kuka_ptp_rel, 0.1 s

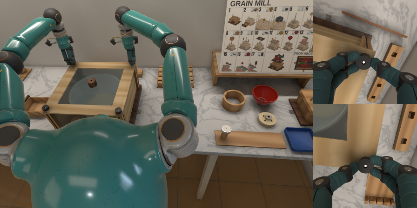R joints 111 31 -81 53 105 -94 43, 572 -51 1066, -1 1 -100, 100 6 -1, 16, tips 0 -18 145, 12 16 146, -12 15 146. L joints 104 49 -80 49 -80 97 31, 611 267 1066, 0 1 -100, 99 15 0, 16, tips 0 17 145, 12 -16 146, -12 -17 146. Torso joints 478. Base. Camera -261 -201 1667, 66 4 -75, -2 -100 -6

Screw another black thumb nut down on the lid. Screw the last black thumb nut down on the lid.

R: PTP_REL {A1 -0.01, A2 -0.05, A3 -0.01, A4 -0.18, A5 -0.01, A6 0.02, A7 1.73}
R: GRIP(1.6)
L: PTP_REL {A1 0.00, A2 -0.04, A3 0.00, A4 -0.07, A5 -0.01, A6 0.01, A7 -0.03}
L: GRIP(1.6)
